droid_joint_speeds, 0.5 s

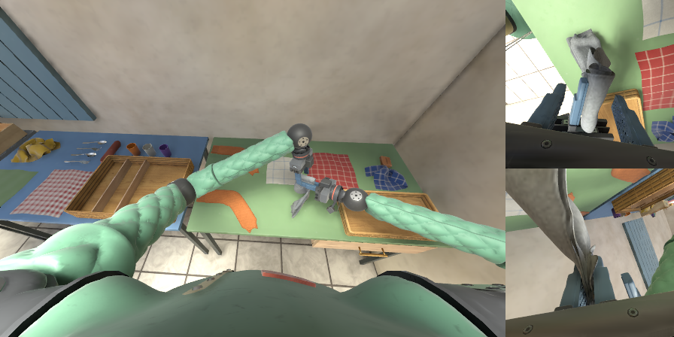R joints 8 71 -49 127 120 0 118, 550 -235 1024, 57 76 -31, -76 63 17, 10. L joints 44 8 -64 105 60 -101 134, 558 -224 1061, -19 -25 -95, 80 -60 0, 60. Torso joints 916. Base. Head 0 52. Camera 136 -7 1667, 61 0 -79, 0 -100 0

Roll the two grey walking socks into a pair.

[0.01, 0.01, -0.01, 0.01, 0.00, 0.00, 0.00, 0.93, 0.23, 0.09, -0.03, 0.08, 0.25, 0.01, 0.11, 0.22, -0.004, 0.000, 0.000, 0.000, 0.00, 0.00]
